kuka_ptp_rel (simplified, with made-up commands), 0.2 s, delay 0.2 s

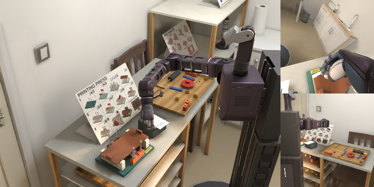R joints 80 35 -90 101 103 -55 -37, 445 3 142, -1 0 -100, -9 100 0, 10, tips 13 28 104, 21 49 105, 6 50 105, -9 35 47, -18 35 43. Torso joints 635. Base. Camera 435 1246 1153, 4 -83 -55, -100 -5 0

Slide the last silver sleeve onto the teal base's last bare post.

PTP_REL {A1 -0.08, A2 -4.42, A3 -0.52, A4 -4.37, A5 -1.97, A6 1.37, A7 3.39}
GRIP(0.0)
